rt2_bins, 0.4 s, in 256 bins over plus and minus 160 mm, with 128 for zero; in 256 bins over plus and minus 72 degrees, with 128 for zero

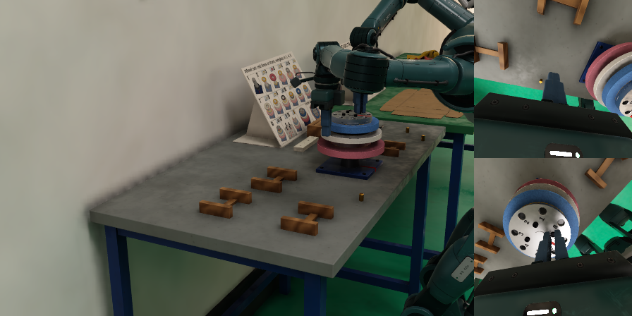R 375 16 185, 1 1 -100, -70 -72 -1, 8. L 394 245 172, 0 1 -100, 1 -100 -1, 0. Base. Camera -165 1730 620, 47 -83 -31, -88 -48 -3

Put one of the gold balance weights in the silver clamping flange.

0 128 128 128 128 128 114 255 128 128 128 128 128 128 252 128 128 128
